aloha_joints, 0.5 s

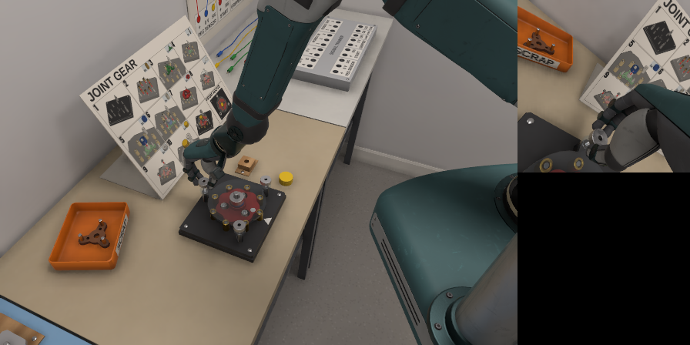R joints -48 57 104 -18 0, 432 432 89, 0 0 -100, 68 74 0, 18, tips 15 30 124, 24 63 125, 6 64 125. Torso joints 836. Base. Camera -177 401 733, 69 -11 -72, -15 -99 1
[-0.833, 1.002, 1.808, -0.311, 0.006, 0.19, 0.015, 0.030, 0.124, 0.024, 0.063, 0.125, 0.006, 0.064, 0.125, 0.836, 0.000, 0.000, 0.000]

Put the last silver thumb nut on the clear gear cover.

[-0.831, 1.020, 1.797, -0.319, 0.004, 0.04, 0.016, 0.040, 0.121, 0.023, 0.058, 0.123, 0.006, 0.059, 0.123, 0.836, 0.000, 0.000, 0.001]
